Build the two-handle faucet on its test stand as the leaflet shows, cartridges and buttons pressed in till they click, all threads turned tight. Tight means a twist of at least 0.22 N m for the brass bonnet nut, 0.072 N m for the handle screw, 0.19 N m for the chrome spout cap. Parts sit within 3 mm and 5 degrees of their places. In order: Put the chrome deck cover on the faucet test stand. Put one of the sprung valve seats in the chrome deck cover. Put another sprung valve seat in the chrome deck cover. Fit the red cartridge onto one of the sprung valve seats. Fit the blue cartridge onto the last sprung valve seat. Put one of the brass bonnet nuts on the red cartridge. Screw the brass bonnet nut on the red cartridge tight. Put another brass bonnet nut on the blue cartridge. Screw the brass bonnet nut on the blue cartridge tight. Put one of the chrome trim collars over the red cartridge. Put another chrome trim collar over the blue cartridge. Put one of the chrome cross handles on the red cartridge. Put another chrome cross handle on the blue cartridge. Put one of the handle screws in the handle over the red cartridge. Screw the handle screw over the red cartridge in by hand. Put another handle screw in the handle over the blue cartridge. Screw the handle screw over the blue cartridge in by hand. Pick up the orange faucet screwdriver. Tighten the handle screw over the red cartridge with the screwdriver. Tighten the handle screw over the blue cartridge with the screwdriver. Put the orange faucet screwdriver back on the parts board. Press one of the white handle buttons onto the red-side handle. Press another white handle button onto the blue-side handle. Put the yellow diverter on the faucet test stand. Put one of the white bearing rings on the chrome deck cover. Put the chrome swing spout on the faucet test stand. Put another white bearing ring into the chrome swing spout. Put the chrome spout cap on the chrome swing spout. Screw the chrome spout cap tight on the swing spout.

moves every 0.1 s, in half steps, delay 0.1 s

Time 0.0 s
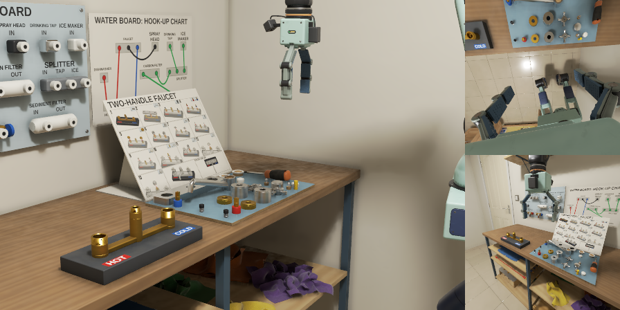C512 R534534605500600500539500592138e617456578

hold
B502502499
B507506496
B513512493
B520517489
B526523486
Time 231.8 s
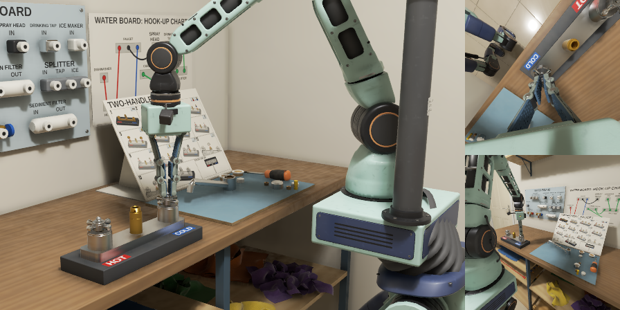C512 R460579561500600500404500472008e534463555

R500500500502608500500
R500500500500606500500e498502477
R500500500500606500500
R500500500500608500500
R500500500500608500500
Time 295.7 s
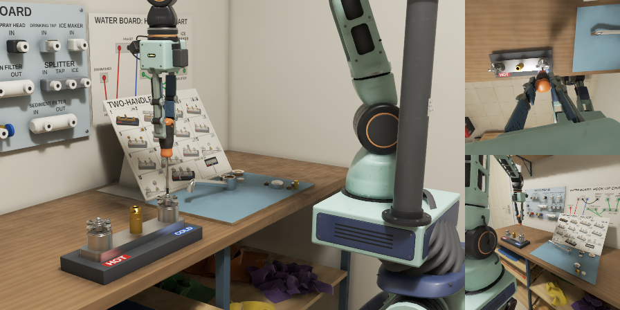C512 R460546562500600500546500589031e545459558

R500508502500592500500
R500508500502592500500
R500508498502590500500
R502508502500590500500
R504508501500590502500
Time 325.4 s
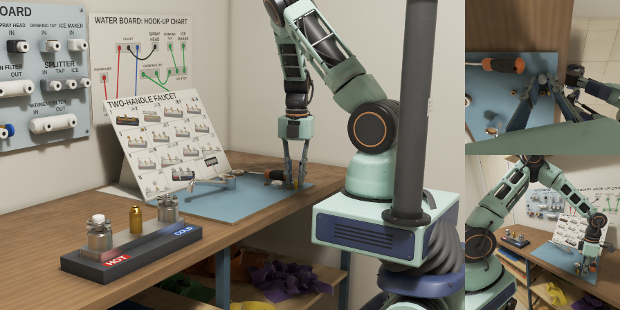C512 R542601668500600500594500467022e527480598

R475438467500488500500
R455446445500480500500e507460428
R440460426500474498500
R435478418498470498500
R434486415498468500500
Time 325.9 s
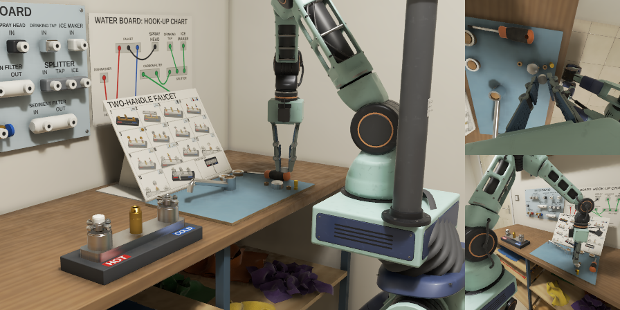C512 R531588655501600501599500483022e530470583

R432486415498470502500
R430484413498470500500
R433486417498470500500
R432486415498468500500
R432484413498468500500
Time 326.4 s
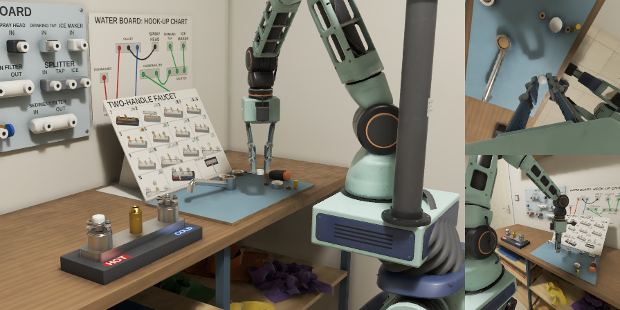C512 R513584632501600501599499512022e537463566

R432484415498470502500e521488463
R432486415498470502500
R434486415498470500500
R434486415498470500500
R430486415498470502500
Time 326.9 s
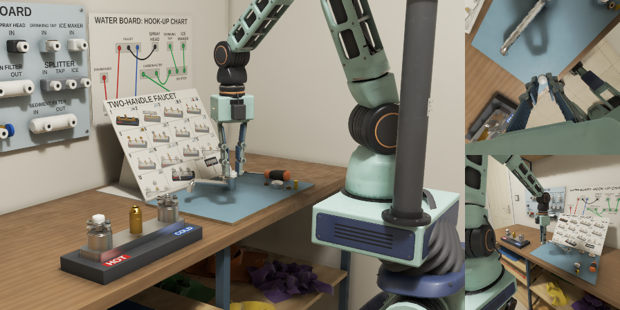C512 R494580608501600501592499540022e543459556

R432486415500468502500
R432484413500468502500
R432484415498470500500
R432486415498470500500e479512470
R434488415498470502500e477512470
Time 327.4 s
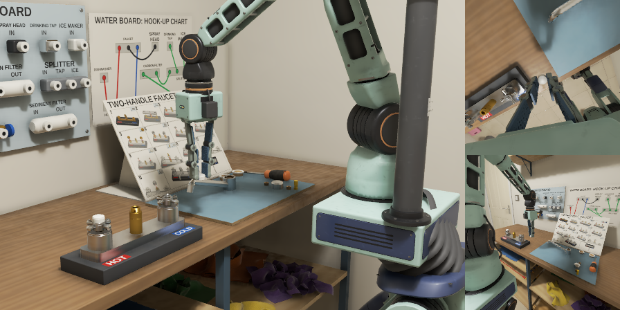C512 R475575585501600501576499565022e542460550

R434486415498470502500
R435490419500470500500
R448506436500476500500
R467520458498486502500
R483516481498494502500
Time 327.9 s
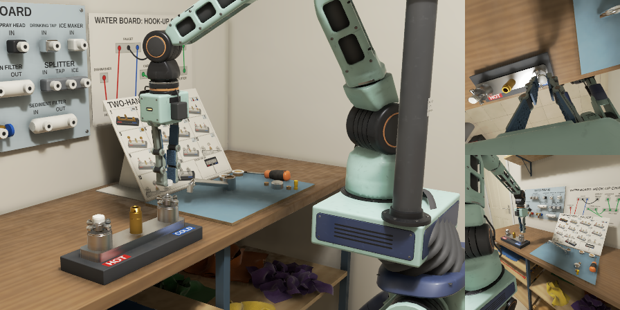C512 R459574564501600501557499582022e534464542

hold
hold
hold
hold
hold
R504500499
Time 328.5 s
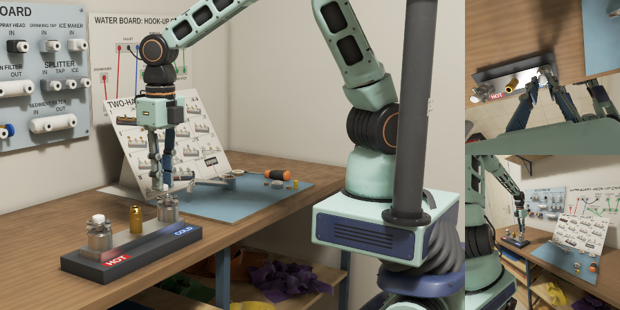C512 R458576563500600500556500583022e532465541

R509500495
R509500494
R507502495
R505502497
R505502497
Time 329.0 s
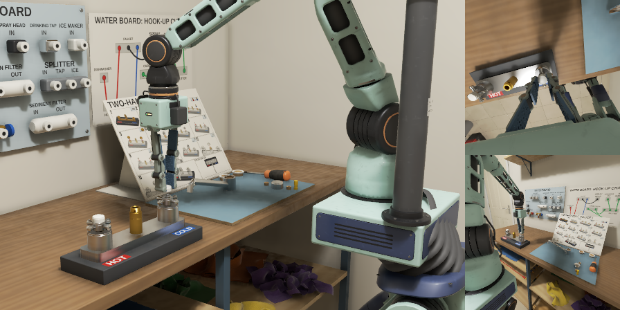C512 R460576562500600500556500583022e534464541

hold
R502502498500498500500
R502506498
R502510500
R500510500
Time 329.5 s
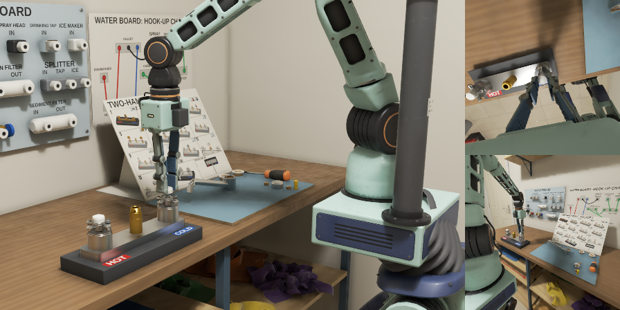C512 R461577561500600500555500583022e534464541

R500510500
R500510500
R500510500
R500510502
R500514502500500500500
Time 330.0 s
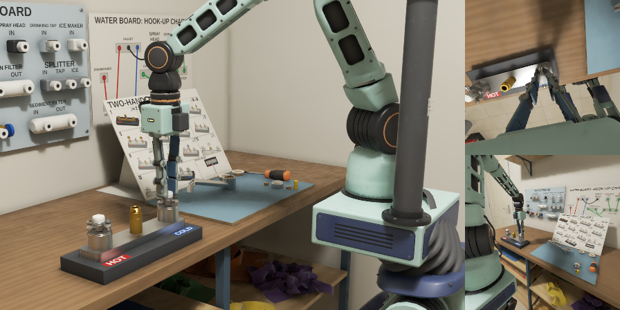C512 R460579561500600500555500583022e533465541

hold
R500500500
hold
hold
R500500502
hold
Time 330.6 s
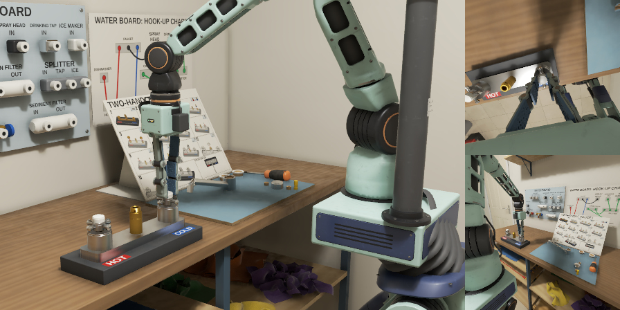C512 R460579561500600500555500583022e533465541

hold
R500498502
R500496502
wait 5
R500500500
hold
hold
hold
R500500500500500500511
hold
hold
hold
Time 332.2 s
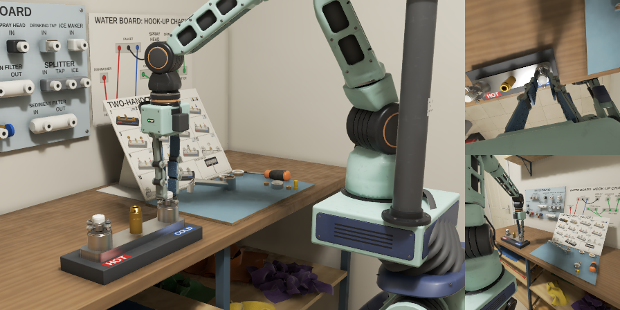C512 R460579561500600500555500583033e533465541

hold
hold
R502472502500500500491
R506448509
R528456535
R550482562
